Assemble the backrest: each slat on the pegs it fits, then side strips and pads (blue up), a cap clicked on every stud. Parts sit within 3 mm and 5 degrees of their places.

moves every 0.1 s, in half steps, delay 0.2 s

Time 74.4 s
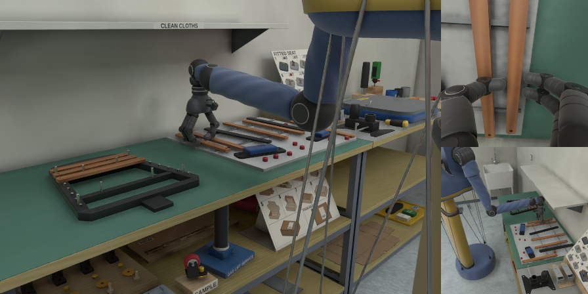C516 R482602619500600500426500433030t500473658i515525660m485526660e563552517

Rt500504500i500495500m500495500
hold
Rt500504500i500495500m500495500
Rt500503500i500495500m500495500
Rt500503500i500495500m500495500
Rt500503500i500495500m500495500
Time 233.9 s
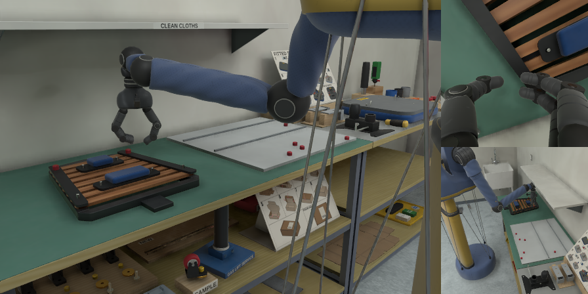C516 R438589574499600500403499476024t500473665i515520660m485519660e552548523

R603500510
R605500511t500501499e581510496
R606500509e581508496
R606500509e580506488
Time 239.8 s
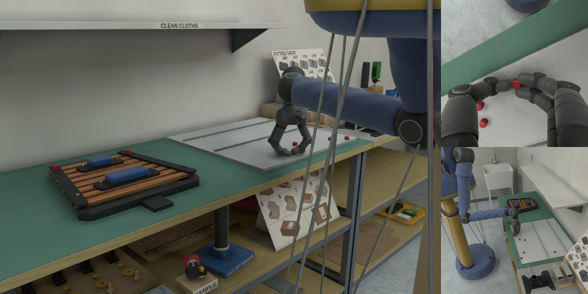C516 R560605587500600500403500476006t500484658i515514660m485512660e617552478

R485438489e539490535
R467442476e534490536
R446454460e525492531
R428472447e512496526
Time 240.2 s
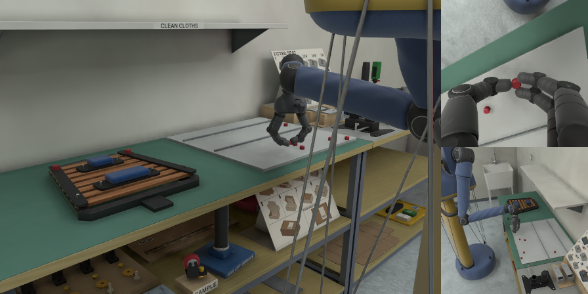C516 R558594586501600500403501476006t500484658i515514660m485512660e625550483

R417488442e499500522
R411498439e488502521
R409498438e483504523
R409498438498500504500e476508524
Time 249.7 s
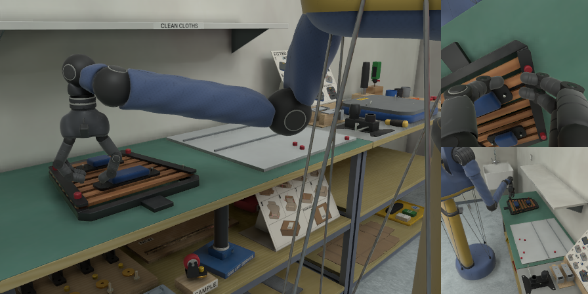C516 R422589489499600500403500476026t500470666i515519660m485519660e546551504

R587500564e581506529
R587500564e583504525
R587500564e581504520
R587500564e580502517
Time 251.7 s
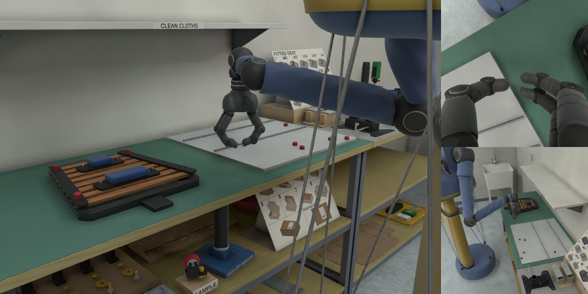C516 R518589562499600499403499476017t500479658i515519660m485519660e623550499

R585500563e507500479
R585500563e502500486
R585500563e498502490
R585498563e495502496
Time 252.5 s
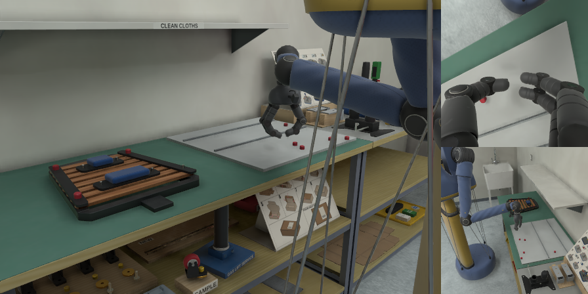C516 R556589591499600499403499476017t500479658i515519660m485519660e624551490

R558516542
R541524530
R521526516
R506522505
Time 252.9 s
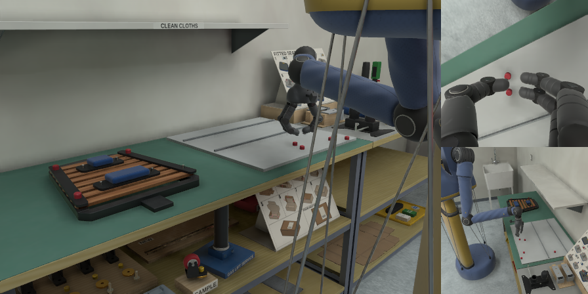C516 R572591603499600499403499476017t500479658i515519660m485519660e620552491

R502512501
hold
R499498497
hold
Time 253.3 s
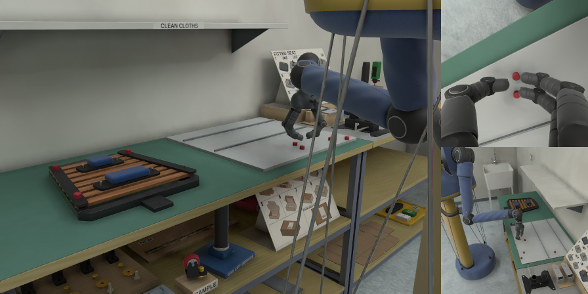C516 R575596606500600500403499476018t500479658i515519660m485519660e617553491

hold
hold
hold
R499498497
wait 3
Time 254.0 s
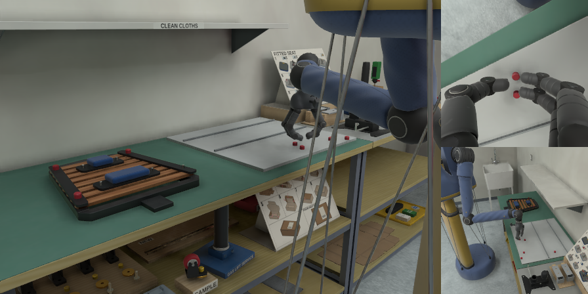C516 R575596606500600500403500476018t500479658i515519660m485519660e617553490

R498508499
R499518497
R499524497
R499524497
R499522497
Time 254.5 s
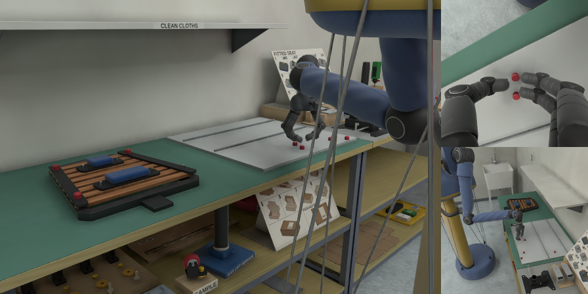C516 R575598606500600500403500476018t500479658i515519660m485519660e615553490

R501520498
R501516498
R501512498
hold
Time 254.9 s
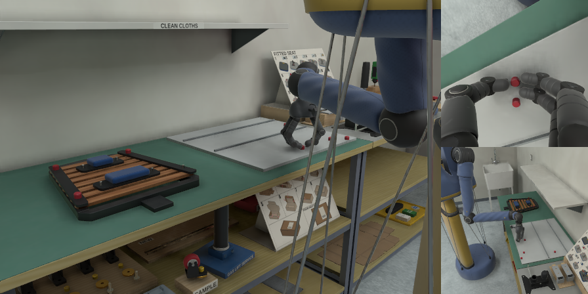C516 R575604606500600500403500476018t500479658i515519660m485519660e611554487

hold
Rt500503500i500496500m500496500
R501498498t500504500i500495500e503500508
Rm500495500
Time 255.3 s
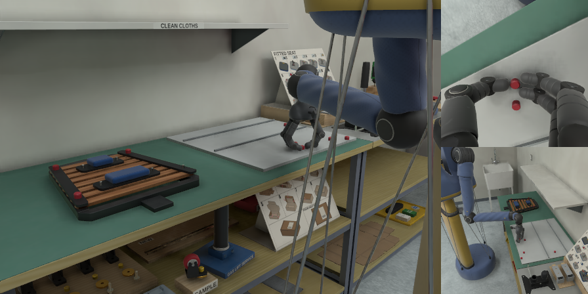C516 R574606606500600500403500476017t500479658i515519660m485519660e609554487

Rt500503500i500495500m500496500
R501498498t500503500i500496500m500496500
Rt500498500i500501500m500496500
Rt500499500i500500501m500500501
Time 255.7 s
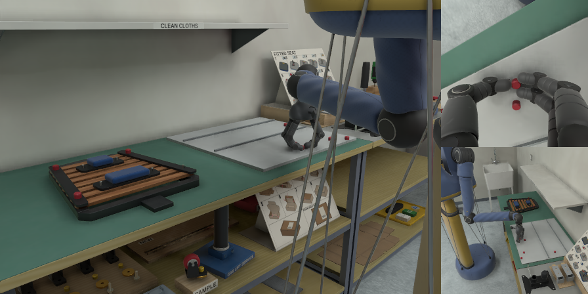C516 R575606606500600500403500476008t500483658i515514660m485514660e610554487

Rt500501499i500499499m500500499
Rt500504499i500497499m500500499
hold
R501496498m500499500
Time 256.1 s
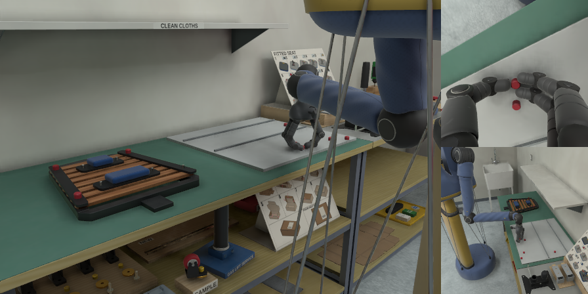C516 R575606606500600500403500476008t500483658i515513660m485513660e610554487

R501482498m500498500
R499464497
R494446493
R486438487
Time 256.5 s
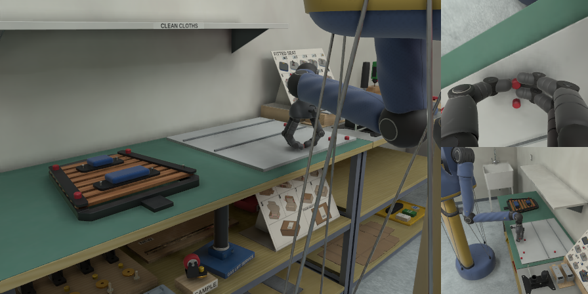C516 R575603606500600500403500476006t500484658i515513660m485513660e611554488

R465442475i500497499m500498499e540488523
R441454460e533490520
R426474450e517494510
R414490443t500503499m500497499e503500503
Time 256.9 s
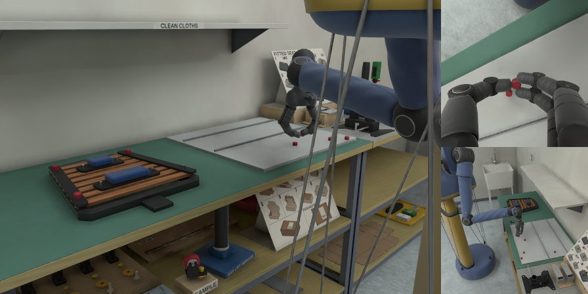C516 R569591602500600500403500476006t500484658i515513660m485513660e621552491

R408496442e496502505
R408498442e491502509
R410498441e488502512
R409498440e483504514
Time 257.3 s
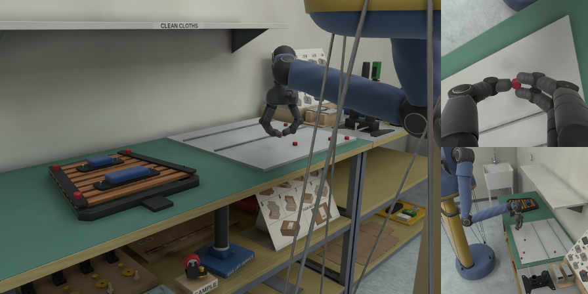C516 R550589590501600501403501476006t500484658i515513660m485512660e625550494

R409496440e479506517
R409496440e474506519
R409498440e468508521
R408498442e461508522
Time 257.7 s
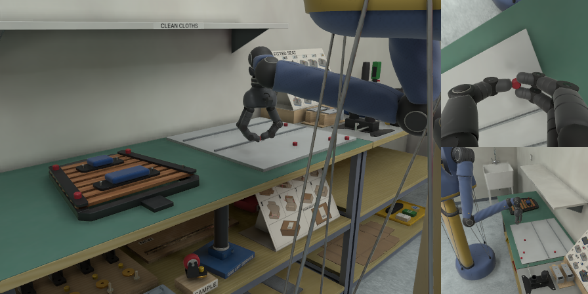C516 R530590577501600501403501476006t500484658i515513660m485512660e625550499

R407498439e457510522
R407496439e451510521
R409496440e445510519
R408496442e441510519
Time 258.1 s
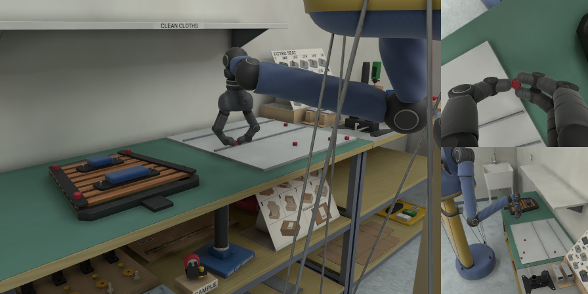C516 R510590564501600501403501476006t500484658i515513660m485512660e620550507

R409496440e436510515
R409496440e431510510
R411496444e431510506
R420498450e434510500
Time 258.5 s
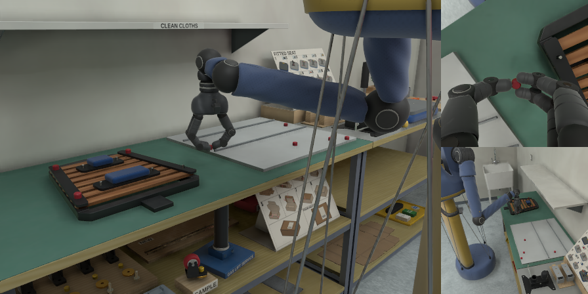C516 R490590551501600501403501476006t500484658i515513660m485512660e609551514

R434504456e444508492
R450508466e455508484
R468512479e472508480
R484514488e483506479
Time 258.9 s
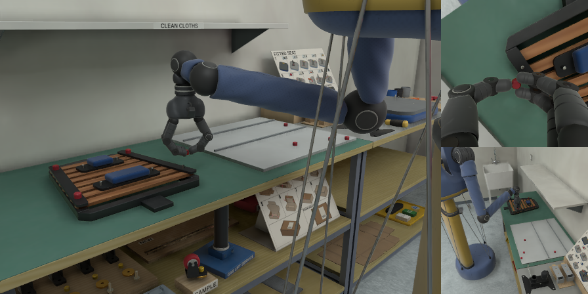C516 R474591541501600501403501476006t500484658i515513660m485512660e596553517

R494508493e494504484
Re498502490
hold
hold
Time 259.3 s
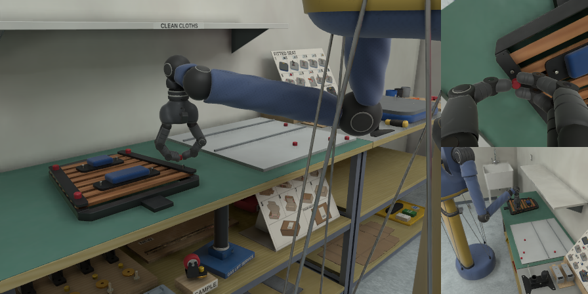C516 R471593539500600500403500476006t500484658i515513660m485512660e592554514

R501498498
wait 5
R503496499
hold
hold
hold
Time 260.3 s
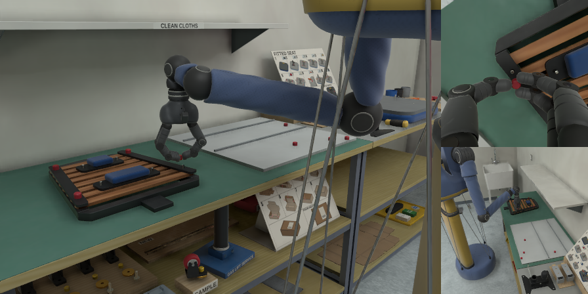C516 R471593539500600500403500476006t500484658i515513660m485512660e592554514

R509500489
R515504481
R515506481
R511508485
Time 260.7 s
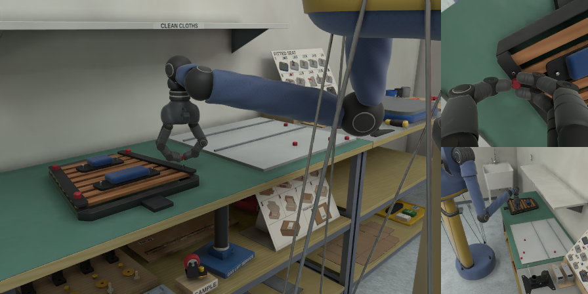C516 R472594538500600500403500476006t500484658i515513660m485512660e593554514

R506512492
R503512497
R501510498
R502510496
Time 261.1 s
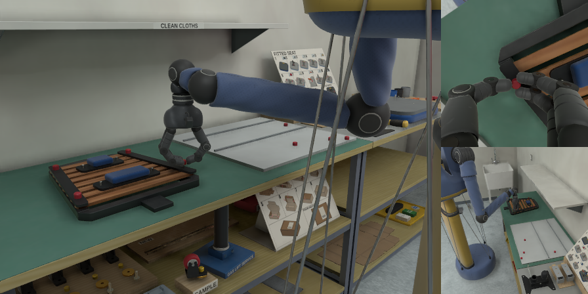C516 R474597536500600500403500476006t500484658i515513660m485512660e596554511

R502506496
hold
hold
Rt500501499i500499500m500498499
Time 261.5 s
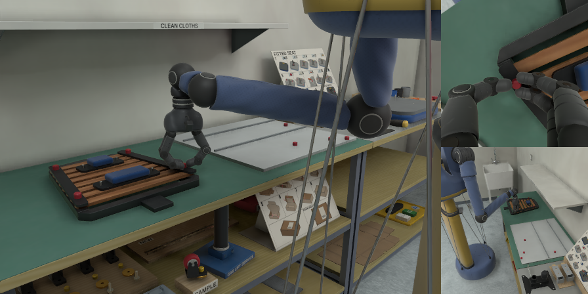C516 R474599536500600500403500476005t500484658i515513660m485512660e596554510

Rt500501500m500499500
Rt500499500i500501500m500501500
Rt500498500i500502500m500502500
Rt500496500i500504500m500504500
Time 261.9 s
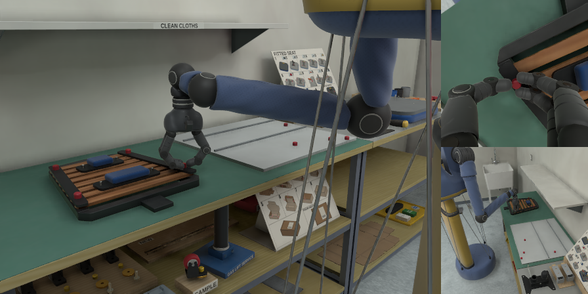C516 R474599536500600500403500476006t500484658i515513660m485512660e596554510

hold
Rt500499500
hold
R501496498m500501500
R501484498
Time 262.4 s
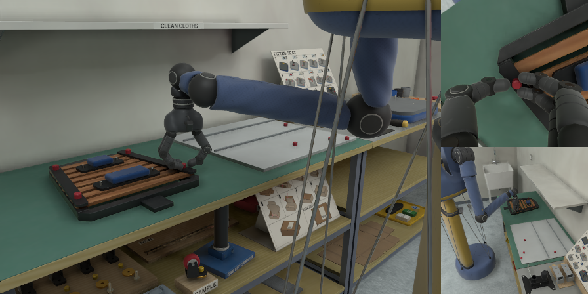C516 R474599536500600500403500476013t500481658i515517660m485516660e596554510

R499472497
R491470496
R483478494
R484496492
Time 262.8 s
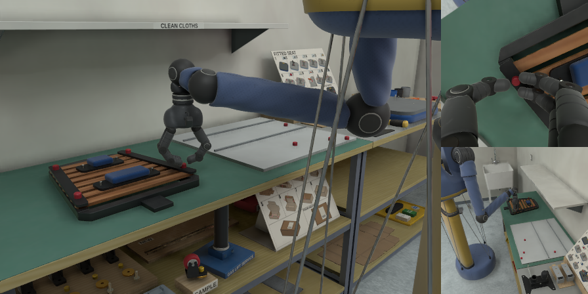C516 R474595536500600500403500476013t500481658i515517660m485517660e596554512

R487512494e485502495
R494518495
R499520497
R501524498
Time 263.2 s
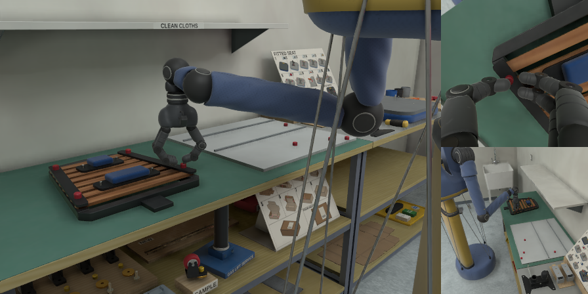C516 R470595535500600500403500476013t500481658i515517660m485517660e592554513

R501530498t500497504
R501534498t500496506
R499538497t500495509
Rt500493512
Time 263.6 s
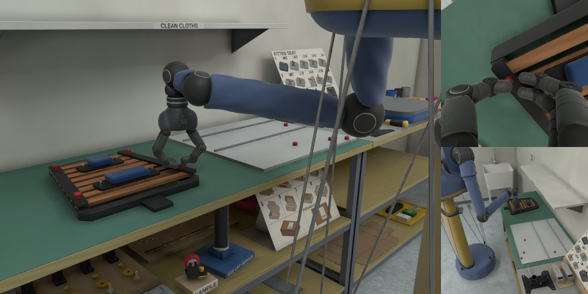C516 R471598535501600500403501476010t500485651i515517660m485517660e592554512

R496534498t500492514
Rt500491516
Rt500490517
Rt500488518
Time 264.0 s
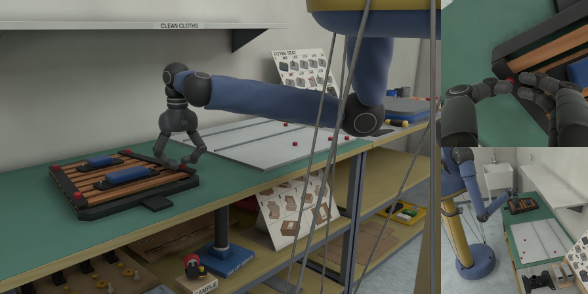C516 R471598535501600501403501476009t500485650i515517660m485517660e592554512

Rt500487518
Rt500486518
R497540497t500485518
R497538497t500483517i500503500m500502500
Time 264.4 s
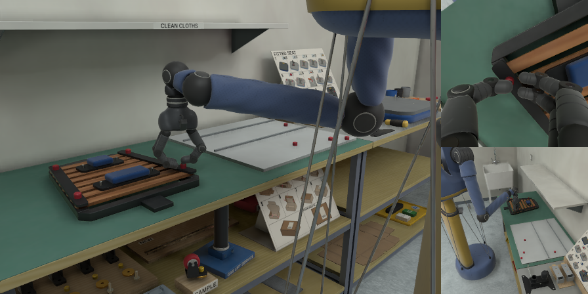C516 R471597535501600501403501476009t500485653i515517660m485517660e591554513

R497526497t500482517
R499510497t500481516i500502500m500502500
R501488498t500480515
R510470502t500480513
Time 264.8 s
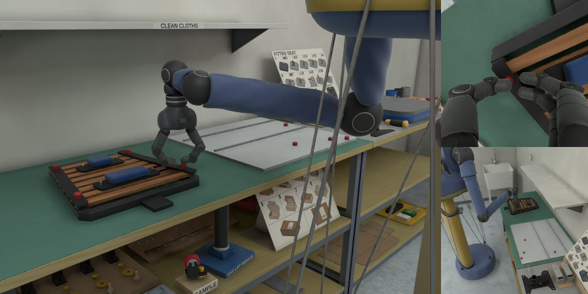C516 R470596535501600501403502476013t500484657i515519660m485519660e591554514

R535468520498504504500t500483508e528494506
R558472538499510502500t500500498e546492506
R572482553499514502500t500512490e554492498
R580494561500516500500t500514490e556494493
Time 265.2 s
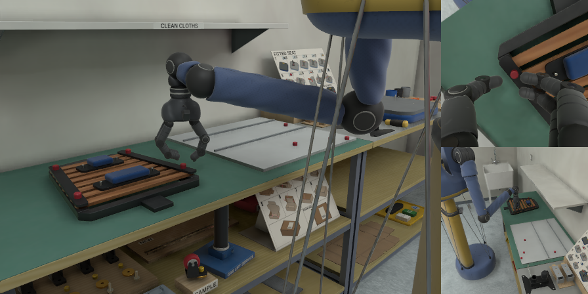C516 R474591539500600500402500479033t500464671i515519660m485519660e594553516

R581498564501516498500t500509493
R580498565503516499500t500504497
R580498565503516499500t500501498
R582500566501516498500e544492490
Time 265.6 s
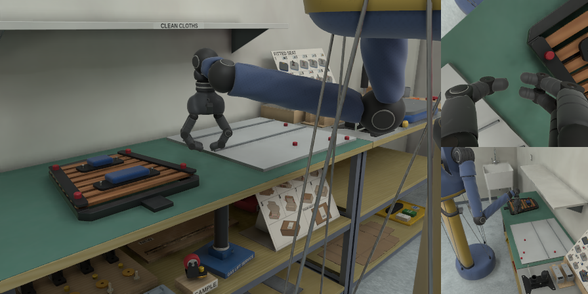C516 R492589552500600499400500490019t500478660i515519660m485519660e606552515

R582500566501516498500e539492492
R582498566503518499500
R583498564503518499500
R583498564501516498500
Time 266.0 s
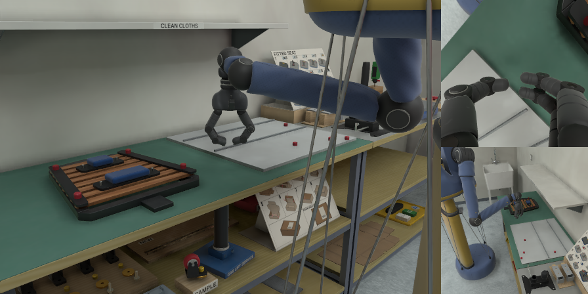C516 R510589567499600499400499503018t500479659i515519660m485519660e616550511

R580498565501516498500e520494496
R580500565502516496500
R582498566502516496500
R582498566503516499500
